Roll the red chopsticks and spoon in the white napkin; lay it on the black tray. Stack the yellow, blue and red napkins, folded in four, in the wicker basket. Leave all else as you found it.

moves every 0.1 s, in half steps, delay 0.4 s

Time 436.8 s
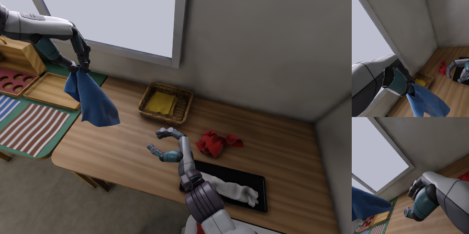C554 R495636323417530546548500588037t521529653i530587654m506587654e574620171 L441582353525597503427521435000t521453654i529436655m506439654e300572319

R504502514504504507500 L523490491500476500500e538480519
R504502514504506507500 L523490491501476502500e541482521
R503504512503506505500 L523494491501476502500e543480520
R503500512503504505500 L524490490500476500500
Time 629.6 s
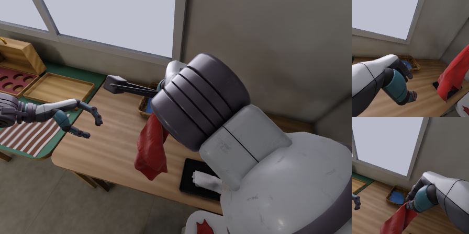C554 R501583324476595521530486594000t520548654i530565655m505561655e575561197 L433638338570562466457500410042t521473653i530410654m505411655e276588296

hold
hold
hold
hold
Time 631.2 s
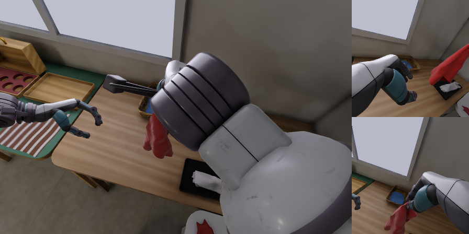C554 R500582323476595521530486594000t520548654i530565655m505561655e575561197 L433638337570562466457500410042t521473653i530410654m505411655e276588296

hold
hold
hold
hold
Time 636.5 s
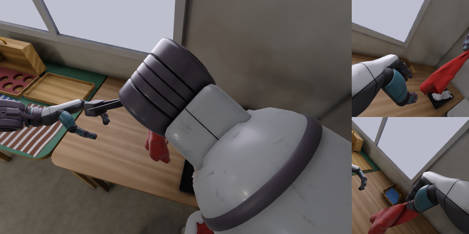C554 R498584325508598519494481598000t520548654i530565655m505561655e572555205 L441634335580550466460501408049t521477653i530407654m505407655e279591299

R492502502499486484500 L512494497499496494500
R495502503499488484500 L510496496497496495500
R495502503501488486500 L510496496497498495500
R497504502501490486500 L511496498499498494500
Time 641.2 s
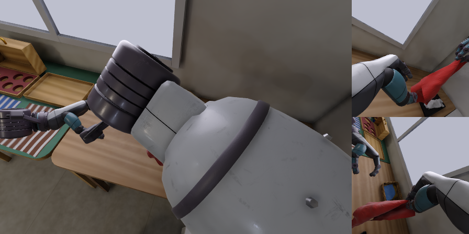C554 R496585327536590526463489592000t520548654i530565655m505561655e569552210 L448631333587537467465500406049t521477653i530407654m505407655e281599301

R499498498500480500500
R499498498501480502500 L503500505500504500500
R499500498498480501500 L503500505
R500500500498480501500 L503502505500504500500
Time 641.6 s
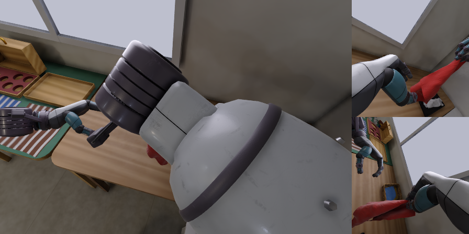C554 R496585327534590529455489588000t520548654i530564655m505561655e570552208 L449631334586537466463500407049t521477653i530407654m505407655e282599302

R500498500500478500500 L504502502500504500500
R500498500501478502500 L505500504500504500500
R499498498499478503500e504506491 L505502504500504500500
R499500498498476501500 L505502504500504500500e509482511
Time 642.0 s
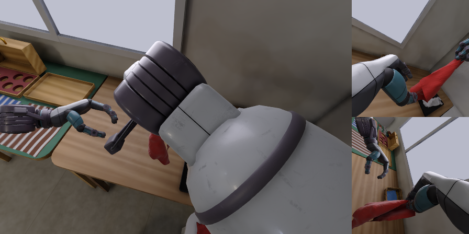C554 R496585327529590533443489581000t520548654i530564655m505561655e571555205 L449631335585537463461500408049t521477653i530407654m505407655e283597303

R500498500500474500500 L505502504500506500500
R500500500500474500500t502511497 L505500504
R502500499500476500500t502512496i500491497m501497498 L505502504500504500500
R502498499500474500500t503514496i500490497m501496498 L505502504500506500500
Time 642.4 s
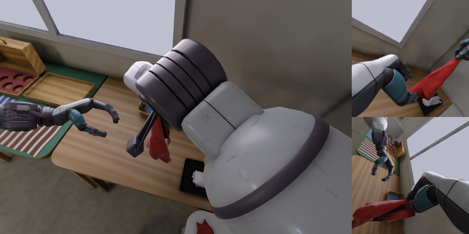C554 R495584327523590537431488571000t520548654i530564655m505561655e572557204 L450631335584537461458500409049t521477653i530407654m505407655e284595305

R499498498498474501500t502510497i500492497m501497498 L506500506500506500500
R500498500498474501500 L506500506500504500500
R500500500500474500500t502513496i499492497 L505502504500504500500
R500498500500472500500t502516495i499492497m500496498 L506502506500506500500
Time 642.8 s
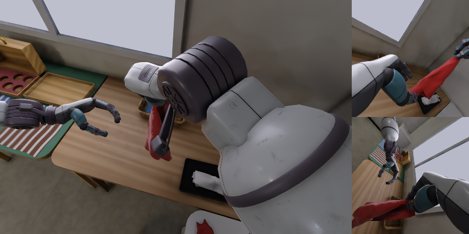C554 R495584327516590541419489557000t520548654i530564655m505561655e573560203 L451631336583537458455500411049t521477653i530407654m505407655e286591307

R498500501498472501500t503517495i499491497 L506502506
R500498500498474501500t503518494i499490496e498514515 L506502506500504500500
R498500501500474500500t503520494m501495498 L503504505500504500500
R498496501500474500500 L503498505500506500500
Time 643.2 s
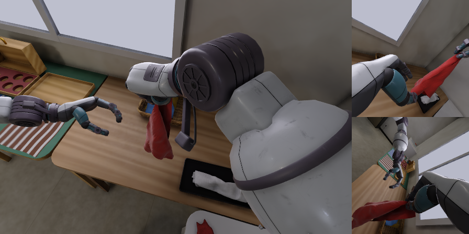C554 R495584327508590543409489540000t520546655i531562655m506561655e573565205 L452631337582536455452500412049t521477653i530407654m505407655e290583310

R500496500500476500500t503516495i498490496m500496498 L505498504
R501500502500478500500t503517494i498488496m500495497 L506502506501504502500
R501500502500478500500t503516495i498489496e492506521 L505504504501504502500
R498500501498478501500t503511496i499492497m500497498 L503500505500504500500
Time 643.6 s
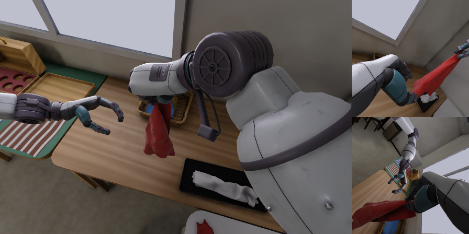C554 R494584327499590544403489521000t520548654i531563655m506561655e573569208 L453632338581536453449500414049t521477653i530407654m505407655e294575314

R500498500498478501500t502511497i499494498 L503500505498504501500e514484508
R498500501499478498500 L504502502500504500500
R498498501499480498500m501498499 L505500504500504500500
R498500501500480500500t503511497i500494498 L503502505500504500500
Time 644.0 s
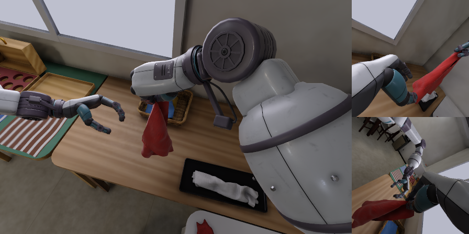C554 R494583327492590544401489504000t520548654i530562655m506561655e571572212 L454632339579536450446501416049t521477653i530407654m505407655e298568316

R501498502500482500500 L505500504e508496505
R501500502500482500500 L504500502500502500500e504504502
R500498500500482500500e491498520 L502500503500504500500e505504504
R497498499500482500500 L503500505
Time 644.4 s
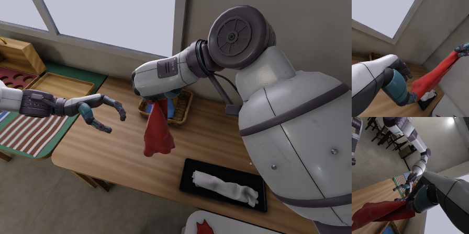C554 R493583327485590541401489489000t519547654i530562655m505561654e570573217 L455632340577536448444500417049t521477653i530407654m505407655e301566317

hold
R500504500497496499500
hold
hold
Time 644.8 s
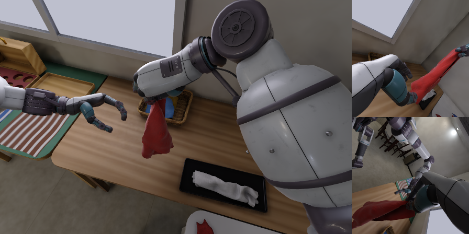C554 R493583327479590539404488475000t519547654i530562655m506561655e568575221 L455632340576536446442500419049t521477653i530407654m505407655e302565318

hold
hold
hold
hold
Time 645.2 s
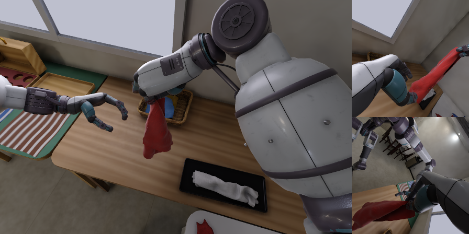C554 R493582327477590537405488470000t519547654i530562655m506561655e567574223 L456632341576536445441500419049t521477653i530407654m505407655e303565319

hold
hold
hold
hold
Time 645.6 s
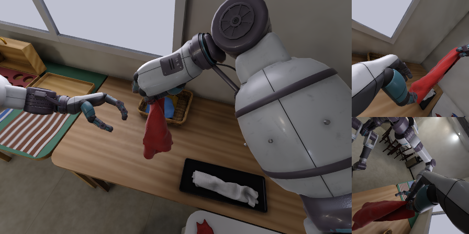C554 R493582327477590537405488470000t519547654i530562655m506561655e567574223 L456632341576536445441500419049t521477653i530407654m505407655e303565319

hold
hold
hold
hold
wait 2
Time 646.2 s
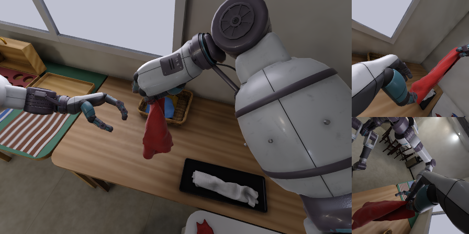C554 R493582327477590537405488471000t519547654i530562655m506561655e567574223 L456632341576536445441500419049t521477653i530407654m505407655e303565319

hold
hold
hold
hold
hold
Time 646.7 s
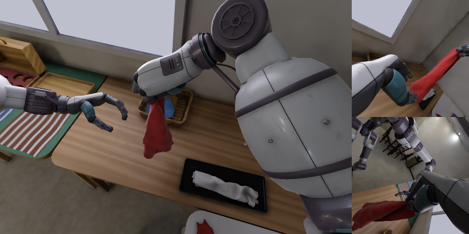C554 R493582327477590537405488471000t519547654i530562655m506561655e567574223 L456632341576536445441500419049t521477653i530407654m505407655e303565319

hold
hold
hold
L499506484499496498500t500502500i500499500m500499500
L498510471498492497500t500505500i500495500m500496500
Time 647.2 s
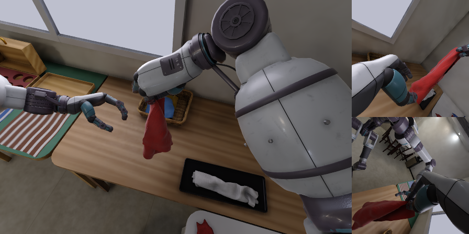C554 R493582327477590537405488471000t519547654i530562655m506561655e567574223 L456632341576536445441500419049t521477653i530407654m505407655e303565319

L496512470497490495500t500508500i500492500m500492500
L496508479t500508500i500492500m500492500
L498508482498494497500
L501506483499494498500
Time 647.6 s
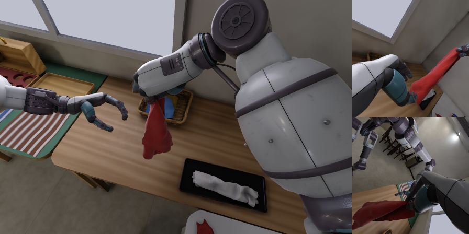C554 R493582327477590537405488471000t519547654i530562655m506561655e567574223 L456632340576536446442501419049t521477653i530407654m505407655e301567318

L501508483499496498500
L502502485500496496500
L502504487
L496504490499496498500
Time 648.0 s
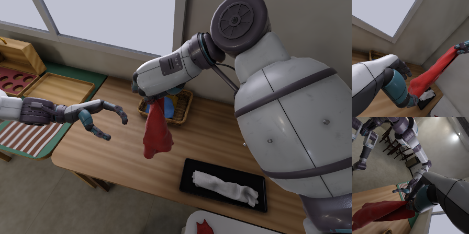C554 R493582327478590537405489471000t519547654i530562655m506561655e567574223 L456634335580533450447501415066t521485653i530399654m505398655e295581315

L499504491499496498500
L501504490e490556480
L501504490499496498500e492556479
L499504491499496498500e489550479
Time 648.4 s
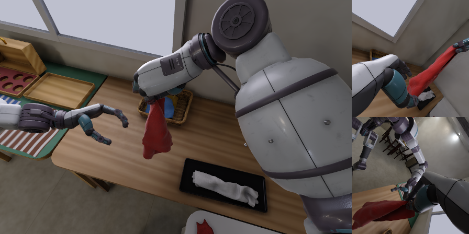C554 R493582327477590537405488471000t519547654i530562655m506561655e567574223 L456635332582532452449501414068t521486653i530398654m505398655e291592311

L500506488501494497500e493554476
L501506486500494496500e493558474
L501506483498492497500e493556474
L501508483498492497500
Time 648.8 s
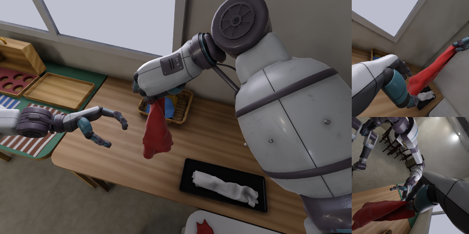C554 R493582327477590537405488471000t519547654i530562655m506561655e567574223 L456636330583531454451501413068t521486653i530398654m505398655e289603307

L504508479500492496500
L507512472500490496500e501568467
L508514467497488495500e504576460
L510514463497484495500e507590451
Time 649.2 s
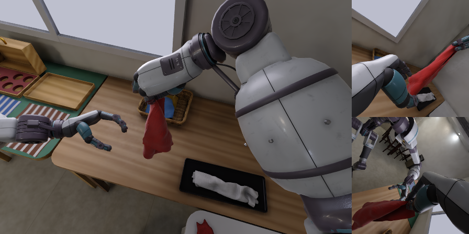C554 R493582327477590537405488471000t519547654i530562655m506561655e567574223 L456638327585530457455501411068t521486653i530398654m505398655e287614302

L513518459499484494500
L514518458498482492500
L517518459498482492500
L519520458497484495500
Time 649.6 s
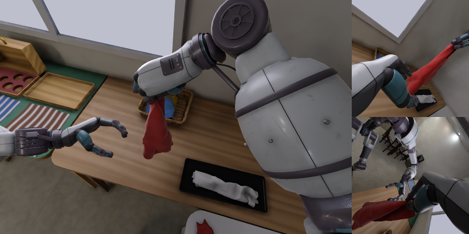C554 R493582327477590537405488471000t519547654i530562655m506561655e567574223 L457640321589527463461501408068t521486653i530398654m505398655e287628295

L521520459497486495500
L524520459499486494500
L527518460499486494500
L532516464497486495500
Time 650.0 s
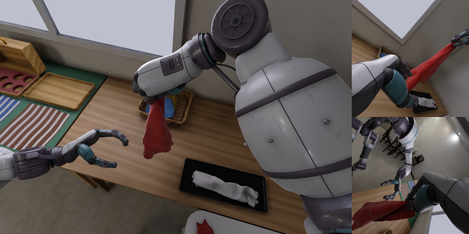C554 R493582327477590537405488471000t519547654i530562655m506561655e567574223 L460643314594523474473501404068t521486653i530398654m505398655e291649282

L533514470498488497500e556568442
L536512478499492498500e551550461
L537510487499496498500e546538476
L534510491e542528488
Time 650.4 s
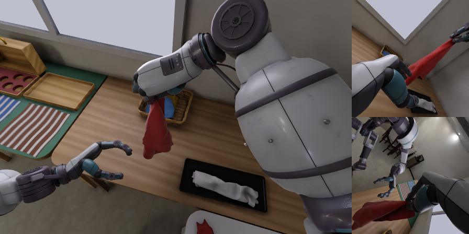C554 R493582327477590537405488471000t519547654i530562655m506561655e567574223 L465647305597519483483501401068t521486653i530398654m505398655e300669266

L534510491e537524496
L534506491e537520499
L535504492e538518497
L534504493e537516499
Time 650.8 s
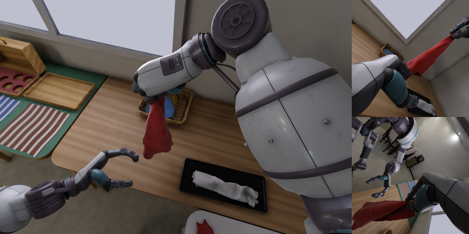C554 R493582327477590537405488471000t519547654i530562655m506561655e567574223 L473650301598517489489500401068t521486653i530398654m505398655e312680257

L530504496e535516500
L518504496e521510499
L506500499e507504500
Le498498501
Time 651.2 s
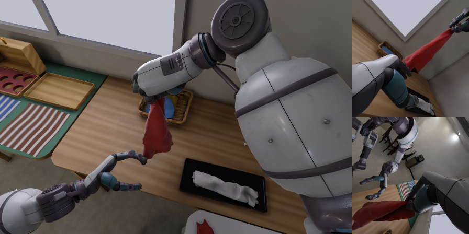C554 R493582327478590537405488471000t519547654i530562655m506561655e567574223 L480651299598517489489500401068t521486653i530398654m505398655e320685256

hold
hold
L502500508
L504500518
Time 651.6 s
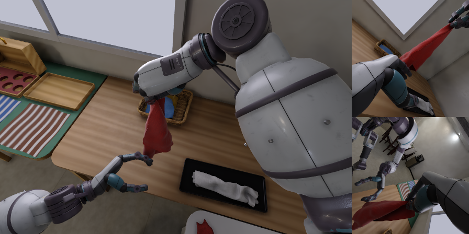C554 R493582327477590537405488471000t519547654i530562655m506561655e567574223 L484652298598517489489499401068t521486653i530398654m505398655e325687255

L505500523
L503500524
L503500524e503494520
L506500525e504494521
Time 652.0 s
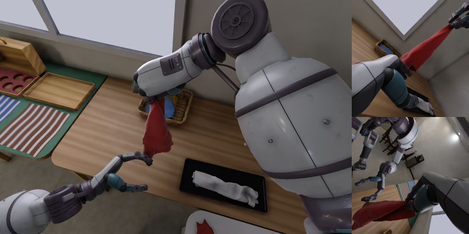C554 R493582327477590537405488471000t519547654i530562655m506561655e567574223 L484652299598517489489500401068t521486653i530398654m505398655e325687256

L507500526e505494520
L506500529502498499500e505494520
L506500529e504494521
L506498529e506494522
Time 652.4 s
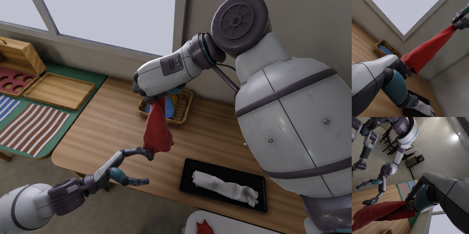C554 R493582327477590537405488471000t519547654i530562655m506561655e567574223 L485652304598517489489500401068t521486653i530398654m505398655e325686260

L504498530e506492522
L504498530e505492523
L506496529e506490522
L506496529e506490522
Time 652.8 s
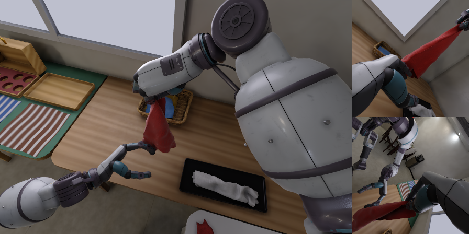C554 R493583327477590537405488471000t519547654i530562655m506561655e567574223 L486652310598516490490500401068t521486653i530398654m505398655e326684264

L505494527e506490522
L506496525e505492520
L505494523e507492519
L505492523e507492519
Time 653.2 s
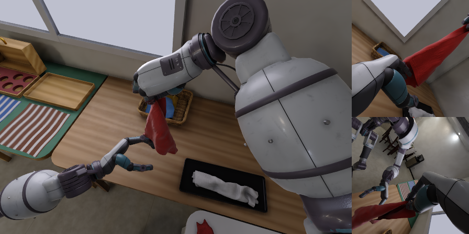C554 R493582327477590537405488471000t519547654i530562655m506561655e567574223 L488651316598516490490500401068t521486653i530398654m505398655e327683269

L505494520e506492517
L504494518e505492516
L503496512e504496510
Le502500503
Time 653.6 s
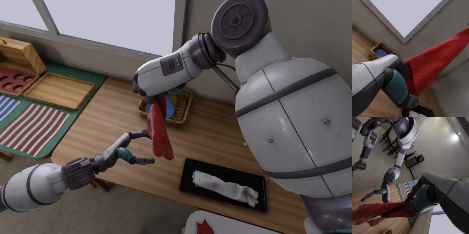C554 R493582327477590537405488471000t519547654i530562655m506561655e567574223 L489650322598516490490500400068t521486653i530398654m505398655e329681274

hold
hold
hold
hold
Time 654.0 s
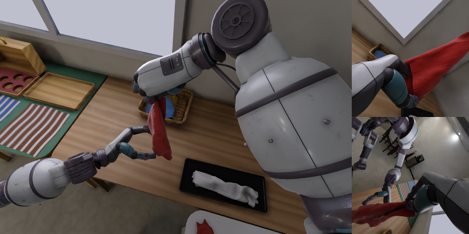C554 R493582327477590537405488471000t519547654i530562655m506561655e567574223 L490649325598516490490500400068t521486653i530398654m505398655e330679277

hold
hold
hold
hold
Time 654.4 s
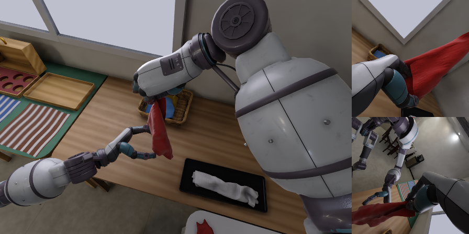C554 R493582327477590537405488471000t519547654i530562655m506561655e567574223 L490649325598516490490500400068t521486653i530398654m505398655e330679277

hold
hold
L500500500499504498500
L499498503500508496500
L500498504500510496500
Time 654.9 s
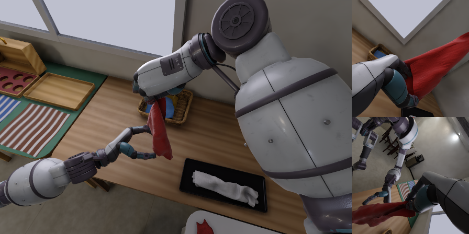C554 R493582327477590537405488471000t519547654i530562655m506561655e567574223 L490649325598516490490500400068t521486653i530398654m505398655e330679277

L500498504500512496500
L500496504499512494500
L499496506499512494500
L499494503499512494500
L499494506499514494500
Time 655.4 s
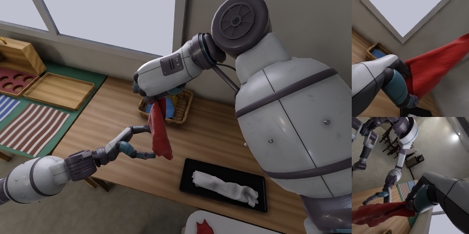C554 R493582327477590537405488471000t519547654i530562655m506561655e567574223 L490649325598514486486500401068t521486653i530398654m505398655e328677279

L498494504497516495500
L498492504498516497500
L498492504499514498500
L496492505499514498500
